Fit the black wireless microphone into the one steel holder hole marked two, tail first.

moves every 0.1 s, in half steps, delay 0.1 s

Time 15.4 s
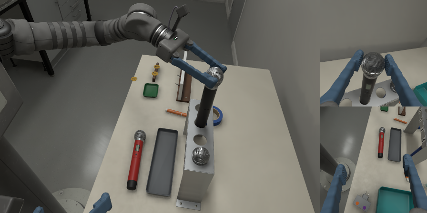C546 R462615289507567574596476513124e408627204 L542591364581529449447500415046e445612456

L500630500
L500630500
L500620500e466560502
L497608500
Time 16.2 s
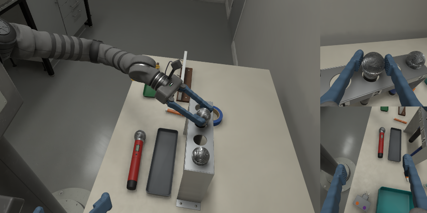C546 R462615289507567574596476513124e408627204 L542630364581529449447500415046e434634456

L500514500
hold
hold
L500504500500500500520
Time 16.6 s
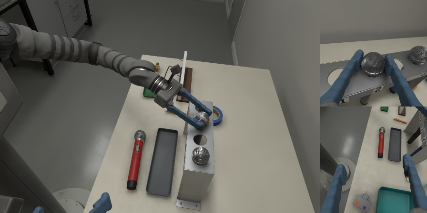C546 R462615289507567574596476513124e408627204 L541633364581529449447500415046e433636456

hold
hold
hold
hold
hold
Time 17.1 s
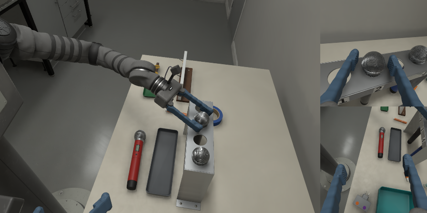C546 R462615289507567574596476513124e408627204 L542634364581529449447500415066e433636456

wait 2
L491482505500500500516
L479464514500500500538
L461444528
L445438536500500500540
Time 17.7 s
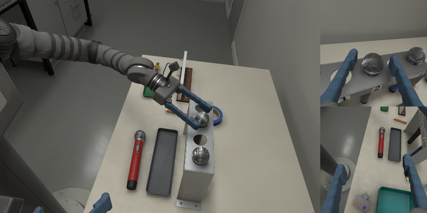C546 R462615289507567574596476513124e408627204 L539630366581529449447500415082e432635457

L434436543500500500526e467454560
L432440543502500501513
L437452540
L447464533
